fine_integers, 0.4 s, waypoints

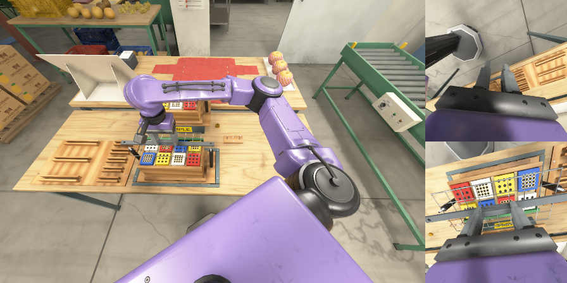R 451 -38 227, -2 1 -100, 53 85 0, 60. L 310 384 322, 0 0 -100, 94 35 0, 26. Base. Head -31 57. Camera 111 -36 666, 47 -28 -83, -51 -86 0
45091,-3794,22670,-8577,-30005,-75,5953,30974,38391,32218,17955,25767,-14,2594,0,0,0,-5355,9868

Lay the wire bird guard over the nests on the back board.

45025,-3740,21862,-8666,-30320,55,5354,30948,38366,32238,17956,25767,-9,2594,6,0,-3,-5353,9867
